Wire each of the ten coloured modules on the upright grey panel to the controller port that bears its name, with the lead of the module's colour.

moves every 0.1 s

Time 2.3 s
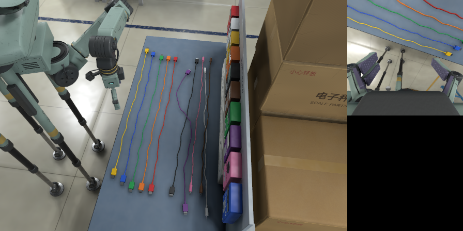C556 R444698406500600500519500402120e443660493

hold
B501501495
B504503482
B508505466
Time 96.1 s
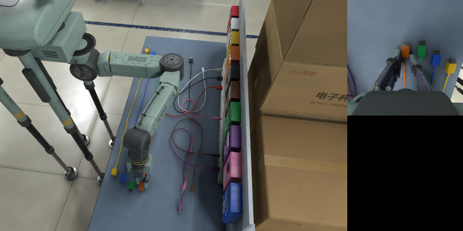C556 R470739334498598483401500513019e499685430

R502469502501491500500
R505467505500486500500e499478505
R513474514500482500500
R520484523500481500500
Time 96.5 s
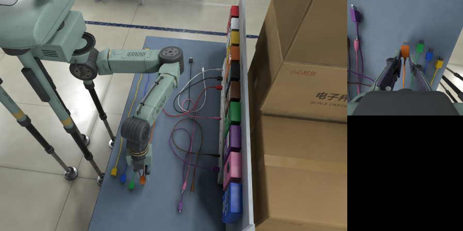C556 R472727335500599483400500497019e499677433

R523492527500482500500
R524495528500482500500
R525497529500482500500e498496532
R528497532501481500500e496493532
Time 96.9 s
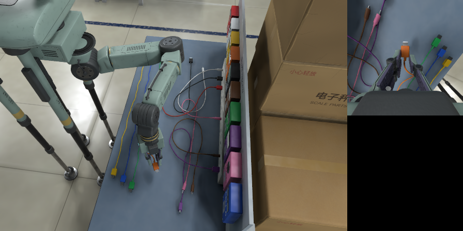C556 R482723347505598483405500469019e499675447

R527498532501482500500
R527498532500482500500
R528498533500481500500
R528498533501481500500
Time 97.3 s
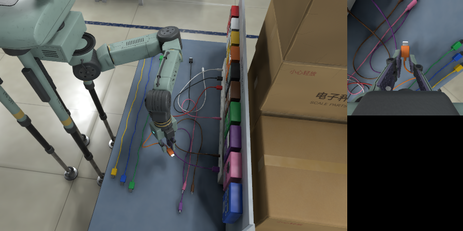C556 R496722363510598486420499441019e497675461

R528499533501482499500e491494528
R528499533500482499500
R527498532500482500500
R527498530501482500500
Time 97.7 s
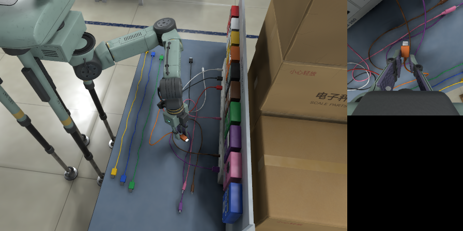C556 R507721376513598488436500423019e493674473

R529500528501481500500
R529502525500482500500e493497514
R532507518500482500500
R535511511500481499500
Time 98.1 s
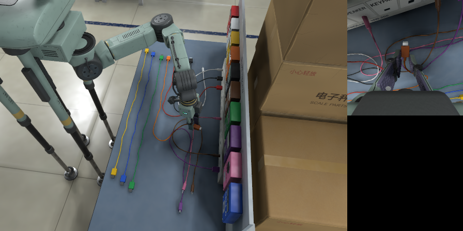C556 R522722388515599494464500407019e490674479

R534514503501482499500
R532514497500485499500
R526512496500490499500e506503487
R519508497e504502491
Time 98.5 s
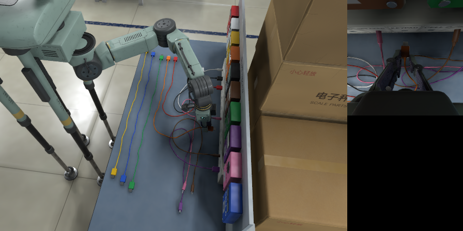C556 R536728389517599498486500401019e493676474

R510503498500499500500e502500495
hold
R500500499
hold
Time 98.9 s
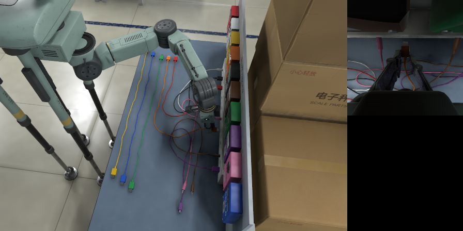C556 R539729388517599498487500401019e493676472

hold
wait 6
R501500500500499500500
R504500500500498500500
R505500500500498500500
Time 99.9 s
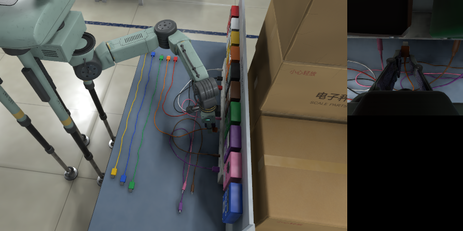C556 R540729388517599498489500401019e494676472

R505500499
R505500499
R506500500500500498500
R506500500
